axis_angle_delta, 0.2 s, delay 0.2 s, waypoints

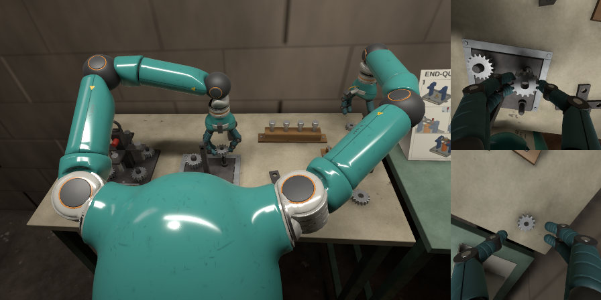R 593 -507 913, 1 1 -100, 86 51 2, 61, tips 0 -40 145, 12 38 147, -12 38 146. L 393 -36 939, 1 2 -100, 7 -100 -2, 36, tips 0 26 145, 12 -27 146, -12 -26 147. Base. Camera -260 -136 1571, 71 10 -70, 7 -100 -7

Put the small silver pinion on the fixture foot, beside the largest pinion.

right position: 0.0 0.0 0.0; gripper: 6.2; thumb: 0.0 0.0 0.0; index: 0.0 0.0 0.0; middle: 0.0 0.1 0.0
left position: -0.2 0.0 -0.6; rotation: 0.01 0.98 -0.22 0.4; gripper: 2.1; thumb: 0.0 -2.3 -0.9; index: 0.0 2.0 -0.6; middle: 0.0 1.9 -0.6
base: 0.0 0.0 0.0
